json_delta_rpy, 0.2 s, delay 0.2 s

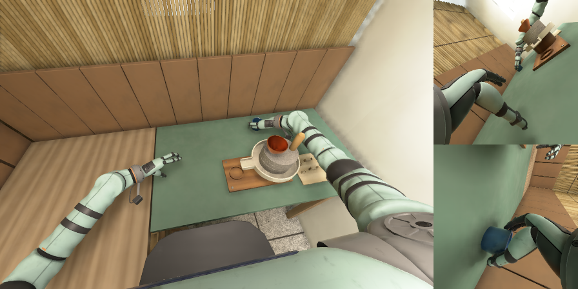R 616 -330 34, 76 1 -65, -1 100 0, 66, tips 13 0 105, 18 78 105, 4 79 105. L 418 109 63, 29 -50 -82, -41 71 -58, 81, tips 13 10 103, 18 -89 104, 3 -89 105. Base. Camera 97 -14 617, 58 -11 -81, -17 -98 1

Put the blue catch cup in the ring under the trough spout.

{"right": {"grip": 0.65, "thumb": {"thumb_x": 0.0, "thumb_y": 3.2, "thumb_z": 0.0}, "index": {"index_x": 0.0, "index_y": -4.0, "index_z": 0.0}, "middle": {"middle_x": 0.0, "middle_y": -3.2, "middle_z": 0.0}}}
